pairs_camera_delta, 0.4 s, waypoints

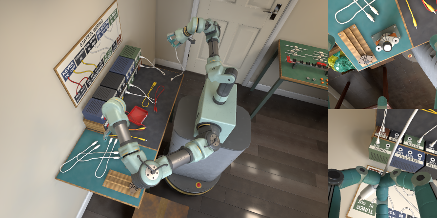R 47 -433 1263, -57 13 81, -57 65 -50, 0, tips 0 -11 132, 1 1 132, -9 5 131. L -207 132 961, -5 56 83, 23 -80 55, 142, tips 0 82 147, 71 -41 147, -71 -41 147. Base. Camera 1190, 5 -56 -83

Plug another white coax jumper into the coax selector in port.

R: position x=+2 y=-77 z=-96 rotation rx=+13.9 ry=-9.7 rz=+0.3 grip=+10 thumb thumb_x=+0 thumb_y=+16 thumb_z=-12 index index_x=-21 index_y=-12 index_z=-22 middle middle_x=+20 middle_y=-11 middle_z=-18 | L: position x=+0 y=+0 z=+0 | base forward=+0 left=+0 turn_left=+0.0
